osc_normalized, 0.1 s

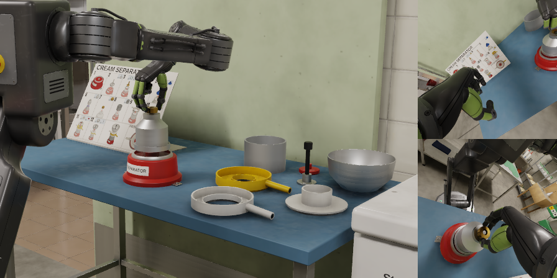R 452 -191 213, 0 0 -100, -72 69 0, 27, tips 14 26 124, 24 68 125, 7 67 126, -10 40 63, -21 39 57. L 495 144 314, -1 -1 -100, -87 49 1, 25, tips 16 -19 106, 17 -74 107, 7 -43 74, -10 -40 66, -21 -40 59. Base. Camera -1216 -840 524, 94 27 -22, 28 -96 1

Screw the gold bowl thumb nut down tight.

[0.000, -0.006, 0.000, -0.001, -0.005, -0.329, 0.75, 0.000, 0.000, 0.000, 0.000, 0.000, 0.000, 0.000, 0.000, 0.000, 0.000, 0.000, 0.000, 0.000, 0.000, 0.000, -0.002, 0.000, 0.001, 0.000, 0.000, 0.000, 0.48, 0.000, 0.000, 0.000, 0.000, 0.000, 0.000, 0.000, 0.000, 0.000, 0.000, 0.000, 0.000, 0.000, 0.000, 0.000, 0.000, 0.000, 0.000]
